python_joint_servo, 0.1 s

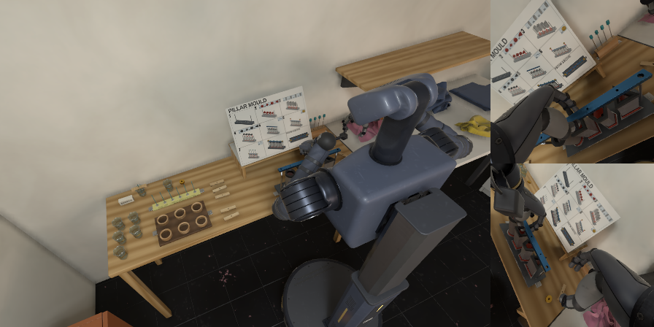R joints 14 59 -4 132 66 -82 11, 431 -270 274, -1 0 -100, 86 50 -1, 57, tips 15 11 124, 24 83 125, 6 83 125, -10 40 66, -21 39 60. L joints 28 -3 -54 111 -10 -108 51, 443 -59 184, 0 1 -100, -100 0 0, 13, tips 15 -33 124, 23 -61 125, 7 -61 125, -10 -42 56, -22 -42 51. Torso joints 791. Base. Camera -286 486 1097, 66 -20 -72, -37 -93 -8
right.servo_j([0.244, 1.023, -0.066, 2.297, 1.151, -1.437, 0.187])
right.gripper.move(0.057)
right.move_thumb(0.015, 0.011, 0.124)
right.move_index(0.024, 0.083, 0.125)
right.move_middle(0.006, 0.083, 0.125)
right.move_ring(-0.010, 0.040, 0.066)
right.move_little(-0.021, 0.039, 0.060)
left.servo_j([0.487, -0.056, -0.949, 1.934, -0.175, -1.890, 0.881])
left.gripper.move(0.013)
left.move_thumb(0.015, -0.033, 0.124)
left.move_index(0.023, -0.061, 0.125)
left.move_middle(0.007, -0.061, 0.125)
left.move_ring(-0.010, -0.042, 0.056)
left.move_little(-0.022, -0.042, 0.051)
torso.move(0.791)
base.move(0.000, 0.000, 0.000)

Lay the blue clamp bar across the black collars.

right.servo_j([0.245, 1.022, -0.068, 2.297, 1.149, -1.438, 0.187])
right.move_thumb(0.015, 0.012, 0.124)
left.servo_j([0.521, -0.033, -0.972, 1.908, -0.127, -1.864, 0.932])
left.gripper.move(0.000)
left.move_thumb(0.017, -0.054, 0.116)
left.move_index(0.022, -0.050, 0.122)
left.move_middle(0.006, -0.051, 0.120)
left.move_ring(-0.011, -0.042, 0.057)
left.move_little(-0.021, -0.042, 0.051)
